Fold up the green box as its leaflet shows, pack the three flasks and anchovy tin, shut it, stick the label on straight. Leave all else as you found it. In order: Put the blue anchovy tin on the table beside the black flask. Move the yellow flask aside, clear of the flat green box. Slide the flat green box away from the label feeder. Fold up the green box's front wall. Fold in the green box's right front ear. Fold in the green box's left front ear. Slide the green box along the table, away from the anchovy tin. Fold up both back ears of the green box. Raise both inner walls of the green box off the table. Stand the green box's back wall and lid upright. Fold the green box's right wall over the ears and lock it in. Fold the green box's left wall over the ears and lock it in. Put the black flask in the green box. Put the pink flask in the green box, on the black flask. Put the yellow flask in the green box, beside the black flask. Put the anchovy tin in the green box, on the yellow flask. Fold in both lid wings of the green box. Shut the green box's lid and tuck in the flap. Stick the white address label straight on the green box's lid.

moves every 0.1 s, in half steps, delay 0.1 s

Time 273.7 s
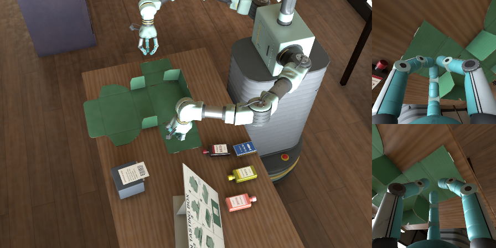C553 R453870652497596473574521564018t500483646i515509647m485509647e510813713 L493870519482596521403479512003t500513644i507496642m493496643e575810504

R509504517507448511500 L519504489490552505500
R509504519505448508500 L517504489490552505500
R511504519505448508500 L517504489490552505500
R511504519505448508500 L517504491490552505500
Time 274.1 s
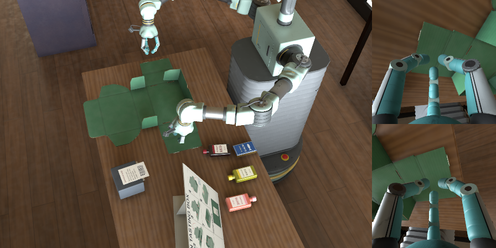C553 R455871655499597476549521585018t500483646i515509647m485509647e511812714 L496871517486597520413478543019t500517646i515491646m485491647e576810504

R509504519505448508500 L519504491492552503500
R509504519505448508500 L519504489492552503500
R509504519503448508500 L519504489492552503500
R509504519504448506500 L517504489492554503500
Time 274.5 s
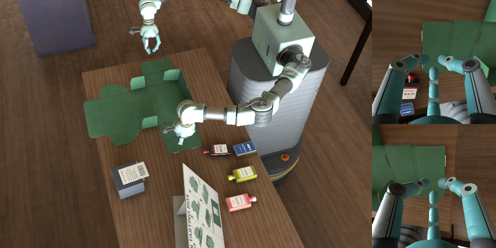C553 R456872657501598478525521594019t500483646i515509647m485509647e511812714 L498872516489598519426479564019t500517646i515491646m485491647e576809503

R511504519504448506500 L519504491494554504500
R509506519504448506500 L519506491494552504500
R509514519504450506500 L517516491494550504500
R509526517504454506500 L515528491494544504500
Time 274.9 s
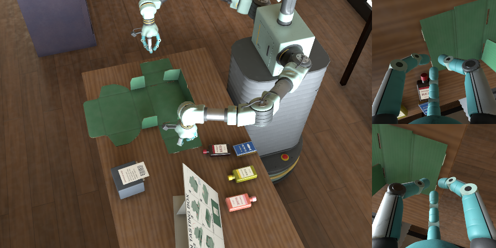C553 R457873661503598481494519598019t500483646i515509647m485509647e511811715 L501873514492598518451481585019t500517646i515491646m485491647e577809503

R507550513502464504500 L513550493496536502500
R507566511502472502500 L510564495498528502500
R506556506 L508556499
R504534504
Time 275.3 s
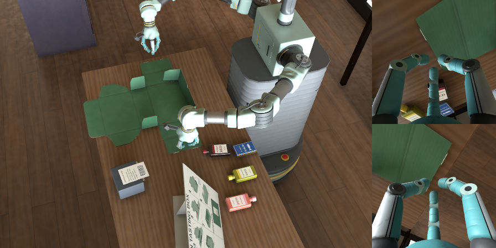C553 R458879662505598483475518595019t500483646i515509647m485509647e511814715 L503879513495598517468482593019t500517646i515491646m485491647e577812503

hold
hold
hold
hold
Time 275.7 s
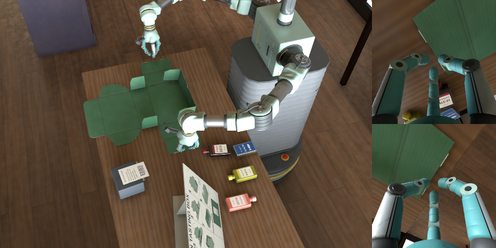C553 R458884663505598483472517594019t500483646i515509647m485509647e511816715 L503884513495598517471482594019t500517646i515491646m485491647e577814502

hold
hold
R500498500 L500498500
hold
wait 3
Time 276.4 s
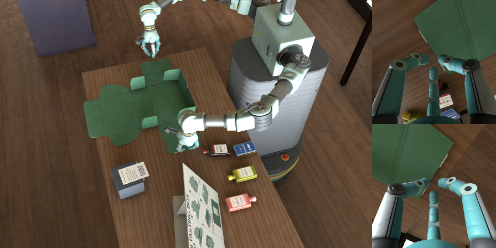C553 R458884663505598483472517594019t500483646i515509647m485509647e511817715 L503884512495598517471482594019t500517646i515491646m485491647e576815502

R504518502 L504520498
R504540504 L504540496
R504552502 L504552496
R504546500 L502546498
R502528498 L502530502
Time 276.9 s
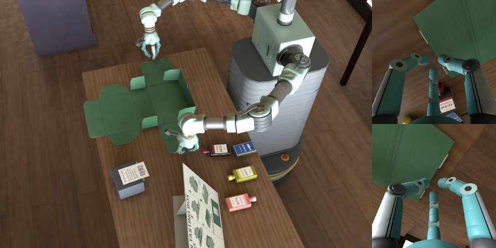C553 R458889663505598484472517594019t500483646i515509647m485509647e511819715 L503889512495598517471482594019t500517646i515491646m485491647e576817502

R504514500
hold
hold
hold
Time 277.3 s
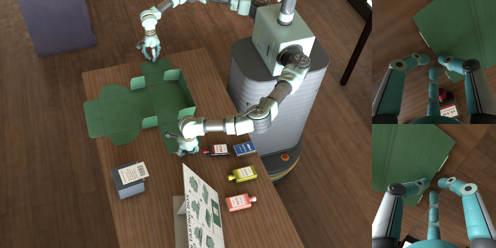C553 R458892663505599483472517594018t500483646i515508646m485508646e511821715 L503892512494598517471482594018t500517646i515491646m486491646e576819502

R505504492 L499502508
R507502486i501501500 L497502514
R510502479i501501501m499501501 L496502522m498500500
R510502479 L496502524
R507502481494500498500 L496502522506500500500m498501501
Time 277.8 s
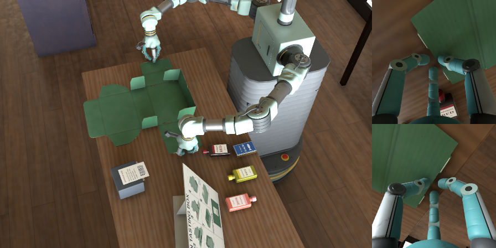C553 R458892662505599484472517595018t500483646i514509646m486509646e510821714 L503892513494598517471483594018t500517646i514491646m486491646e575819503

R507502486488500497500i502500501m498500501 L499500516510500503500m498500501
R505502492482500495500m497500501 L501500508518500505500i502501501
R504502496476498494500i503499501 L502500504521502508500
R504502500475498492500m497498501 L502500502525502510500m498503501
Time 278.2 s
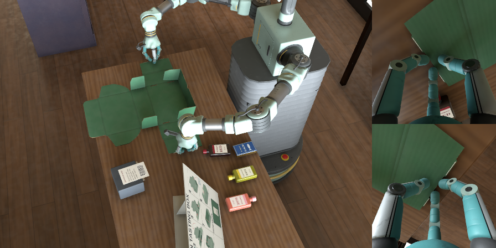C553 R459892660506597478473522594019t500483646i514511646m486511646e511823715 L502892515493597521472478593020t500517646i514489646m485489646e576821502

R504502500473498492500i503497501m497497501 L502500502527502510500i502503501
R502502500471500490500i504496501m497496501 L504500500529500510500
R502502500471500490500 L504502500529500510500i503504500m498504501
R504502500471500490500i504495501m496495501 L502502502529500510500i503505500
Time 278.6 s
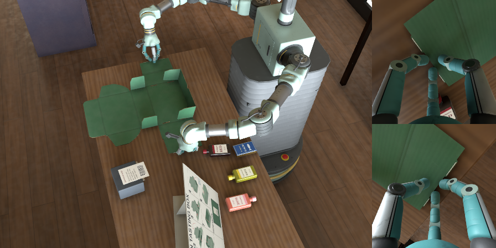C553 R459891660509594467473534590020t500483646i514511646m486511646e512825718 L502892515489594533473466590020t500517646i514489647m485489647e578823501

R504502498471498492500m496495501 L502500502527502510500m497505501
R504500498471498492500i505495501m496495501 L502500502527502510500
R504500496471500492500m496495501 L502498504529502510500i503505500
R504498496471500490500i505495501m495494501 L502498504529502510500m496505501
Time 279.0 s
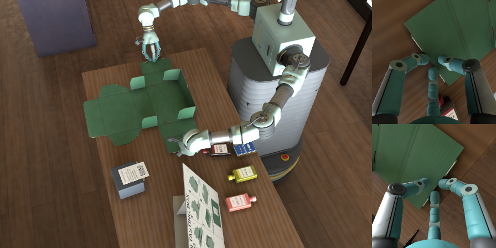C553 R458891661513588454475548584019t500483646i514510646m486510646e513829720 L502891514484588545475452584019t500517646i515490647m486490647e580827499

R504496496471500492500i505495501 L502496504529502510500
R504494496471498492500i505495501 L502492506529502510500i502505500
R504492494473498492500 L502490506527500510500m496505501
R504490494478498494500i505495500m495494501 L501490508521500508500i502506500m496506500
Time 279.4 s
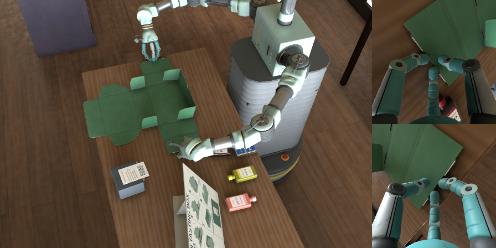C553 R458891661517580442478561576019t500483646i515510647m485510647e514832721 L502891514481579558479439577019t500517646i515490647m486490647e581831499

Lm496506500
R507494490i503495500 Li500500499
Rm499495499 Li498497500m498509499
Rm500496499 Li498496500
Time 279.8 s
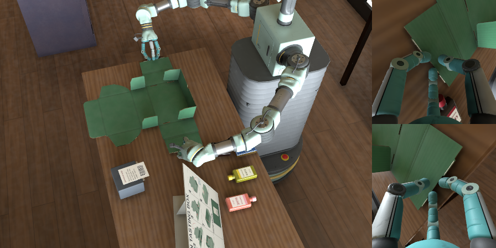C553 R458890662519574435479567571021t500483646i517509646m482508648e514834721 L503890513478574564480433571021t500517646i517496647m483488648e581833499

Rm501496498 Lm499510498
R507494492496498498500t500505500i497497500m508497498 Lt500495500i495501500m505507499
R507492492494498498500i496498500 L499492508506500502500m506506499
R506490494492498495500t500505500m508498499 L499490508508500503500i495502500m505505499
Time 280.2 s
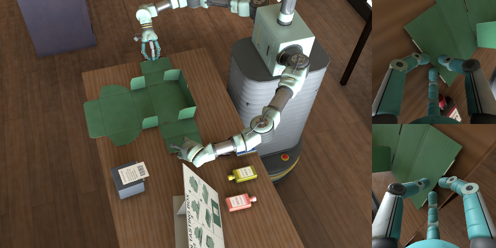C553 R458890662518574435479567571021t500484647i517509647m482508648e514834721 L503890513478574564481432571020t500517646i515492647m483488647e581833499

R506488494490498495500t500503500i495497500m507497499 L502488506510500505500t500497500i496502500m505507499
R504486496490498495500t500502500 L502488506510500505500t500497499i496502498m504507497
R504486496490500497500i496496500m504497498 L502486506510500503500t500490495i487507492m513513492
R504486496492500497500t500503499i498496498m507495496 L502486506508500503500t500484491i480512485m520517485
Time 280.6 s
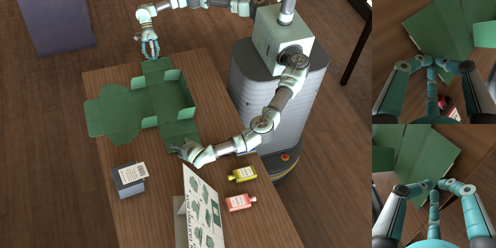C553 R458889662520571432480570568012t500489647i512510647m487508649e514835720 L503889513477571567482430569010t500511646i509494647m489488647e581833500

R506484494t500501500i498496500m503497498 L502484506t500485492i482511487m518516487
R506482494i499496500 L499484508t500493496i490506494m508509494
R507480492t500499501i500496501m501497499 L501482508t500501500i498500500m499503500
R507480492t500499500m502497499 L501480510502502500500t500505502i504496503m494501503
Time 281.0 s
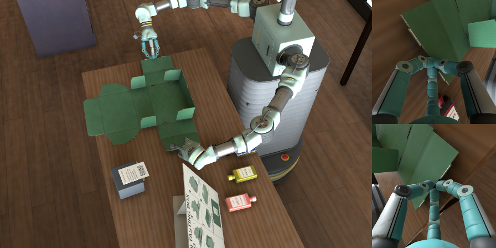C553 R458887662520569430481573566006t500490646i508507646m490507647e514835721 L502887513476569569482428567000t500507644i506497644m496493643e581833499

R507480492498498500500i501496501 L501480510t500503501i502498501m496502501
R507480492 L501480510t500501500i500499500
R507478490i502496501m502497498 L499478510t500494497i493504496m505508496
R507476490 L499476510t500488493i485508490m512512491
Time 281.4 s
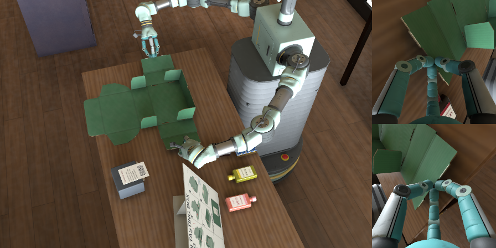C553 R458885661520569430481573566005t500489646i508506647m491506647e514833721 L502885514477569569483427566004t500510645i508496645m493492644e581832499

R507474488m500499499 L499474512t500483490i479511484m519515485
R505474490i501499500m499501501 L499474510t500487493i483508488m515511489
R504474494i500502499m499502501 L501474508t500494497i491503494m507505495
R505470492 L501470510t500501501i499499500m498501501
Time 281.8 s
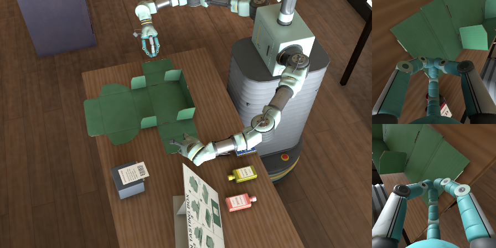C553 R459882660521568430480573565004t500489646i510503647m492504646e514832721 L502882515477568569483427566000t500507644i506498643m495496643e581831499

R507468488 L501468514t500503501i502497501m496500502
R509464485i500501500 L499464518
R509460481 L497460520i500498500
R510458479 L496458524t500494497i492504496m507504496e494474502
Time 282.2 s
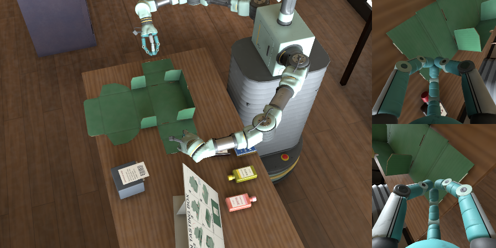C553 R459877658521568430480573565005t500489646i510505646m491505646e514830722 L502877517477568569483427566002t500509645i507495644m492496645e582829498

R510456475e495476492 L494456528t500487493i484509489m516508489e494474504
R512456471502500500500e497476492 L494456532498500500500t500483490i479512484m521511484
R514454467504500500500 L491454535t500490494i487508491m513507491
R515454461 L491454539496500500500t500498498i496503497m505502497
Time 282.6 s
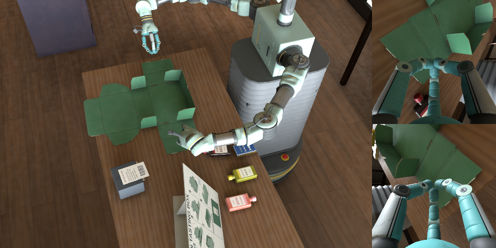C553 R460871655521568430480573565005t500489646i509505646m491505646e514827722 L500871520477568569483427566000t500506644i504496643m493497643e582825498

R515454459506500502500 L491454541496500498500t500504501i503499501m497498501
R513462465 L493460538i503499501
R510474479 L496472526496500500500m498499501
Lt500496499i496503498m504502498
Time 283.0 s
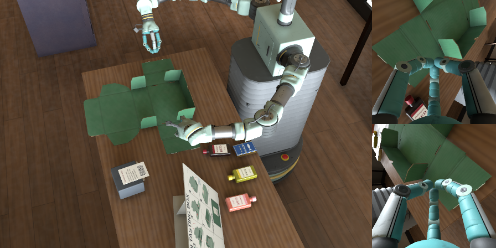C553 R462865649520570432480571568005t500489646i509505646m491505646e513823721 L498865526477570568482429568002t500510644i506495644m491496644e582821498

L502494504t500486493i484510489m517509489
Lt500477485i474516477m527515477
Lt500480487i476514479m525514479
R502500502502500500500t500495500i504503500m496502500 L502500498498500500500t500485490i481512484m520511484
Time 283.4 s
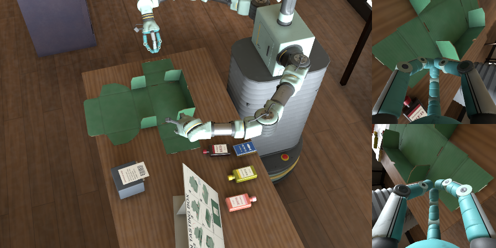C553 R462863647520571432480571568005t500489646i509505646m491505646e513823721 L498863528477571567482429569000t500506643i504497643m494498643e582820498

R501510520514502505500t500493500i506504500m494504500 L506510478486500497500t500491494i488507490m513507490
R499522540525504512500 L509524459472500494500t500504499i501499499m499500499
R498532558535504517500 L510534441463502491500t500513503i512493504m489494504
R497538564541506519500 L513540435457502489500t500513503i513493504m489494504
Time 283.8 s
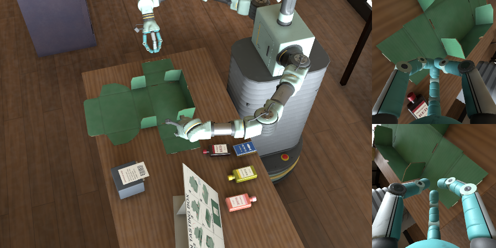C553 R462866652516578440478562575018t500483646i515508646m486509646e514821723 L499867523479578559481438576003t500511643i507495643m491497643e581818499

R498542560543504517500 L511544439455502489500t500509503i510494504
R498546550545504515500 L510548449455502487500t500503501i505498502m496497501
R499552534545502511500 L507552464455500485500i501500501
R499556520545502509500 L503554480457500483500t500499500m501499500
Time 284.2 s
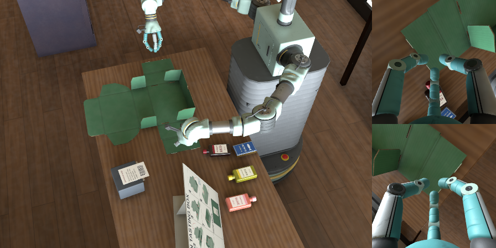C553 R461873660508590457475544586019t500482646i515509646m485509646e515819725 L500874514485590542479456587023t500520646i517490647m483492646e580816500

R499558510542502505500 L503558490461500483500
R500560506538500505500 L502560496465500485500i499501500
R500558504528500502500 L502560498475500488500t500499500
R502558502518500501500 L502558500482500493500m501500500
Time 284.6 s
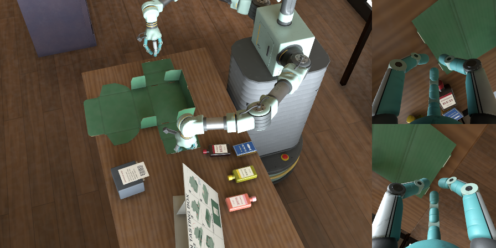C553 R460883663505597477475523594019t500482646i515509646m485509646e513817721 L500883511493597522475477594022t500519646i516490647m484491646e575816503

R502552500 L504552500
R504544498 L502542502
R504528498 L504526502
hold
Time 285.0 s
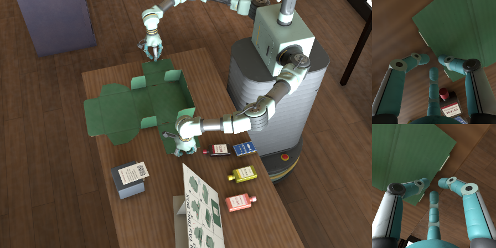C553 R460891663505598483475518595019t500482646i515509646m485509646e512820717 L501892511496599517475483595020t500518646i516491647m484491646e573819504

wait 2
Rm499500501
Ri500500501 L502502502
R504502496500500500500 L501502508
R505502486 L499504516
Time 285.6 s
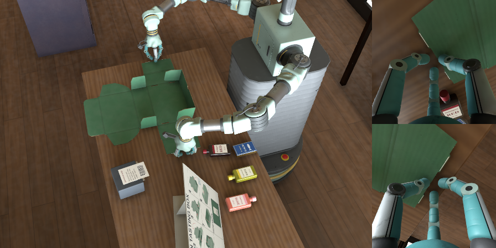C553 R460892663504598483475518595019t500482646i515509646m485509646e512821717 L501892511495599516475483595020t500518646i515491646m485491646e573820504

R507504481 L496504522m501500501
R508504477 L496504524
R507504481m498500501 L497504520
L499504514m499501501
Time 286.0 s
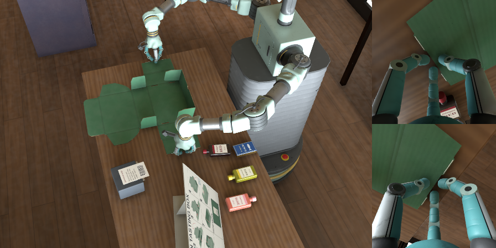C553 R461892660504599483475517595018t500482646i514509646m486509646e511821716 L500892514495599516475483595018t500518646i514491646m487491646e572819505

Ri502500501 L501502510m498501501
R500504494500498500500m497499501 L505502510502498500500m497501501
R496504496500496500500 L509502513502496500500i502502501
R492504497500494500500i503498501m497498501 L513504515m496502501
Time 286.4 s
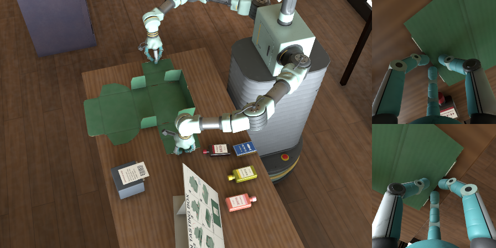C553 R461892660504599484475517595019t500482646i513510646m486510646e511821715 L500892514495599516474483595019t500518646i515490646m488490646e572819505

R488504499498494500500i504498501 L515504515502494498500m495503501
R486504499498494500500m499498501 L517504517502494498500m495504501
R486504499498494500500i504498501m500498501 L517504517i500504500m495504501
Lm495505501
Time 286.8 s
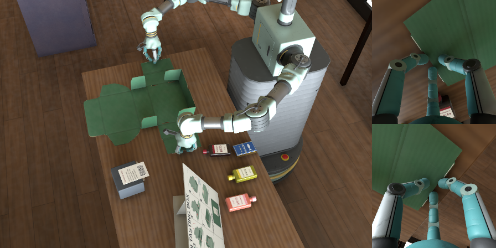C553 R459892660505599484472517595021t500482646i515509647m483509647e510821714 L501892515494599515471484594021t500518646i516489647m487489647e574819504

Rm501498500
Ri503498500m502498500 Li500505499m494506500
Rm503498500
Lm494506500
Ri502497500m503498499 L501504508504500500500i500505500m494506501
R504504496490500497500i501497500m503498499 L502502506510500503500i500505500m494506501
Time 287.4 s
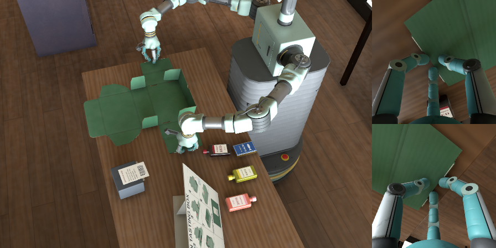C553 R458892660505599484471517594021t500482646i517510647m483509647e510821712 L502892516494599515471484594020t500518646i515490646m485490646e575819503

R508504499482502495500 L500502504518502505500
R510502499475502492500i500497500m504497499 L500502504526502506500i501505500m494506501
R512504499473502492500 L498502504527504508500i501505500
R510504499471500492500i499496499 L500500504529502510500m495506501
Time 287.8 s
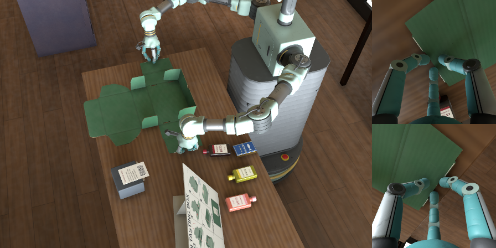C553 R458892660506597478472523593022t500482646i517510647m484510647e510822715 L502892515493597521471478593019t500518646i514491647m484491646e576820502

R510504499471500490500i498495499 L500500504529502510500i502505500
R508504499471500490500i496494498m502495498 L500500504529502510500i503505500m496506501
R508504499471500490500m502494498 L500500504529502510500
R506504498471498490500i495494498 L502500506529502510500i504505500
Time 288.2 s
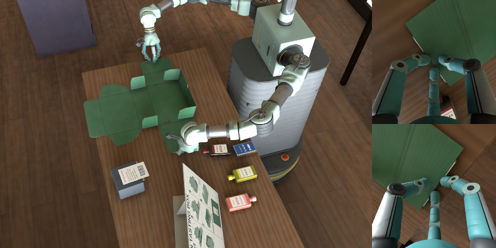C553 R459891661510592463474538589022t500482646i519511647m486511647e513827720 L502892515488592536474462589019t500518646i513491647m483491647e579825500

R508502497471498490500i494494498m501493498 L502500506529500510500m497506501
R506502496471498490500i493494498 L502500506531500510500m497506501
R508500497469498490500i493494498 L500498506531500512500i504505500m497506501
R508498495469498490500i492494497 L500496506531502512500
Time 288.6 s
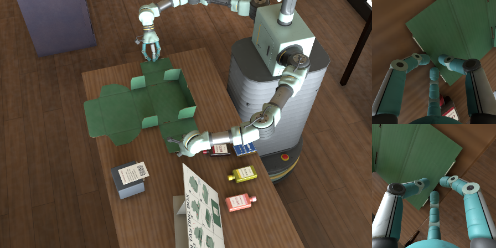C553 R458891661513587452476550583022t500482646i518510647m485510647e514829721 L502891514484587548476450583020t500518646i515492647m484491647e580828499

R508494495471498490500 L499494508529502512500m498506500
R506492494473498490500m502494498 L499490508527502510500
R504488494475498492500i496493498m501493499 L499488510523502510500
R505486492478498494500 L501486510519502507500i502504499
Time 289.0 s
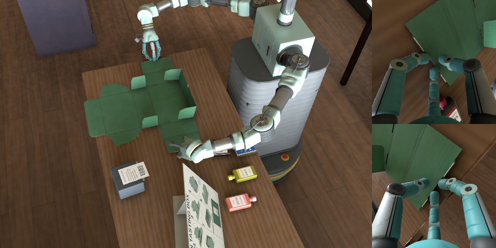C553 R459891662517578440478562575019t500482646i514510646m485510646e514833722 L502891514480578560479437575020t500518646i516492647m484491647e581832499

R507486490482498495500i497494499 L501486510516500507500i499498500m499508499
R507486490486500495500i499495499 L501486512514500505500i498496500
R507486488488500495500i500496499 L499486512514500505500i498496500m500509498
R507486488490500497500i501496500 L499486512m500510498
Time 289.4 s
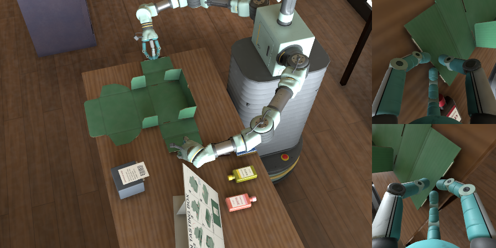C553 R459889662519572433480570569016t500482646i511507646m485508646e514835722 L503889514478572566482431570021t500518646i517494646m483489648e581833499

R507486488i502497500 L497484514
R507484486494498500500i503497500 L497482514
R507482486i503498500 L497480514
R507480486i503499501m500496500 L497480514m500509499
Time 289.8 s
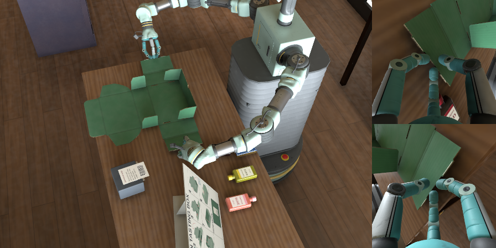C553 R459888662520569431481572567015t500482646i512506645m486507646e514835722 L503888514477570568483428567020t500518646i515492646m484490646e581833500

R507480486i503499501 L497482514m500509499
R507482486i504500502m498497501 L497482514
R507484486 L497482516
R505488488i504501502 L497486514
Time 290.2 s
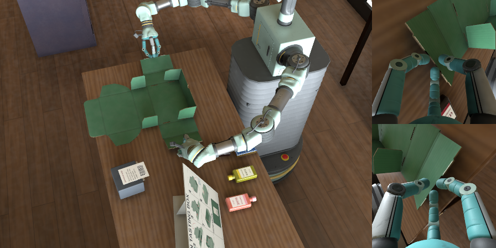C553 R459885661520569430480572566015t500482646i513506645m487507646e514834722 L503885514477569568483428567019t500518646i515492646m485494646e581832499

Ri505501502m497498501 Lm500504500
Ri505502502m496498501 Lm500503501
R505496492 Lm499502501
Ri505503502m496498501 Lm499501501
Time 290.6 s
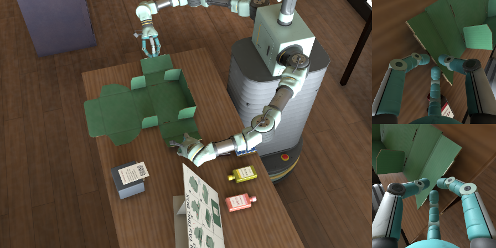C553 R459884661520569430480573566017t500482646i514507646m487508646e514833722 L502884515477569569483428567018t500518646i515492646m485495646e581832499

Lm499500501
R505496492t500504500i497499501m503497500 L499496510t500496500i496502500m504500501
R507492490 L499492512
R507490490t500504500i496498500 L499488512t500496500m504502500
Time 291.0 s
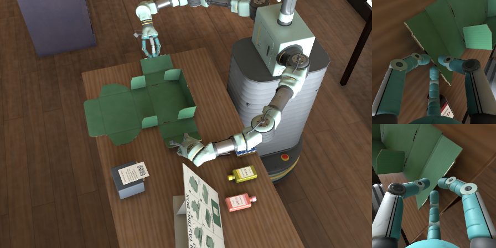C553 R459884661520569430480573566017t500484646i514508647m486509647e514833722 L502884515477569569483428567016t500516646i514492646m487492647e581832499

R507488488m502497499 L497486512t500496500i496502500m503504500
R505486488t500507496i490494494m510491494 L497484512t500497499i495502498m504506498
R505482488t500516491i479488486m521485486 L497482514t500488493i484509490m515512490
R505478488t500523485i471484476m529480476 L499480514t500480488i475514481m524517481
